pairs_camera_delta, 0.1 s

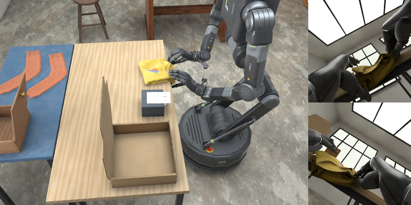R 98 -239 1705, -88 47 7, -36 -55 -75, 0, tips 14 37 126, 22 52 126, 1 51 127, -12 47 121, -27 49 109. L 103 -132 1626, -97 -1 24, 17 69 70, 96, tips 15 10 124, 21 -103 125, 4 -104 126, -13 -103 122, -27 -100 105. Base. Camera 1088, 0 -69 -73

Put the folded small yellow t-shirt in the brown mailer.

R: position x=+0 y=+0 z=+0 thumb thumb_x=+6 thumb_y=+44 thumb_z=-24 index index_x=-4 index_y=-25 index_z=-12 middle middle_x=+4 middle_y=-14 middle_z=-7 ring ring_x=+0 ring_y=+0 ring_z=+0 little little_x=+0 little_y=+0 little_z=+0 | L: position x=+0 y=+1 z=+1 thumb thumb_x=+0 thumb_y=+1 thumb_z=+0 index index_x=+0 index_y=-1 index_z=+0 middle middle_x=+0 middle_y=-1 middle_z=+0 ring ring_x=+0 ring_y=-1 ring_z=+0 little little_x=-1 little_y=-3 little_z=-2 | base forward=+0 left=+0 turn_left=+0.0
